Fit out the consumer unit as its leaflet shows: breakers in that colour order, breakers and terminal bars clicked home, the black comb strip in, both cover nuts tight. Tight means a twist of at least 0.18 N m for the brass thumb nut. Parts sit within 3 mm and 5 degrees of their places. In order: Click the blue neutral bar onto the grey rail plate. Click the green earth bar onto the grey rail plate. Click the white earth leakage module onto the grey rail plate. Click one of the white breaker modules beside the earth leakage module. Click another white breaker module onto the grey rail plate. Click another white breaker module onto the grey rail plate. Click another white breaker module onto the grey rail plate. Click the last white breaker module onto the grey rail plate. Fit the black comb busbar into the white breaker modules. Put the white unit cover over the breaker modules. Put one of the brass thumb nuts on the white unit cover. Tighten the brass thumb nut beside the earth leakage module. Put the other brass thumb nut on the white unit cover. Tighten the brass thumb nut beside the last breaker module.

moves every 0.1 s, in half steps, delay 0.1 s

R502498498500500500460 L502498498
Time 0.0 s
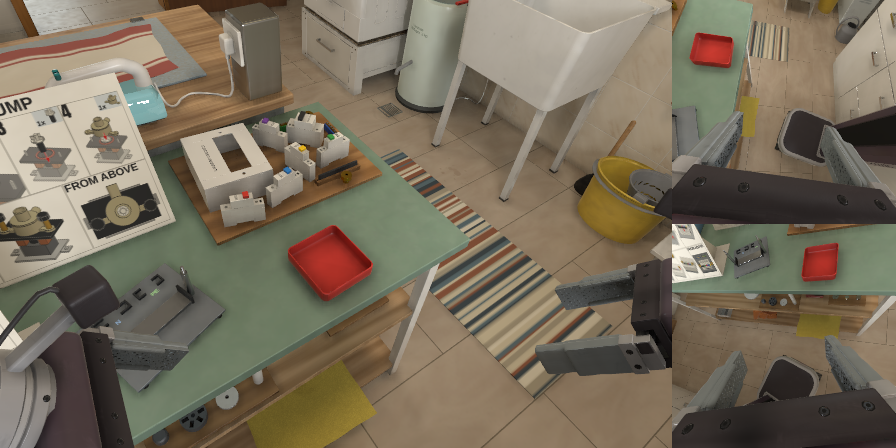C549 R562597307440577523557520580094e596484287 L474595284557577529550495414094e456484255

R525498506506504498460
R557498518514512493460
R592498527523510486463
R621498533534504477500
R635498530542494465500
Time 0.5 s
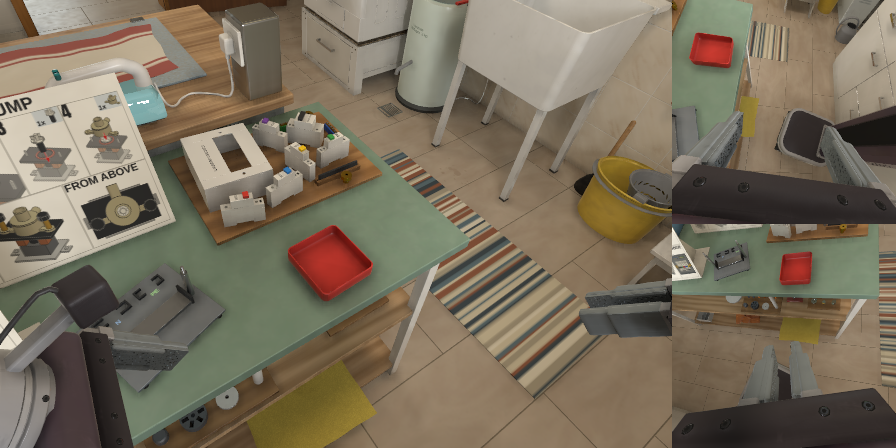C549 R577597311447577536562505578018e602484283 L474595284557577529550495414094e456484255

R638496524543482455500e541500459
R634496516540472447500e538502467
R629498511536466443500e532506470
R622498501532464442500e530506472 L500500500
R622496491528462440500
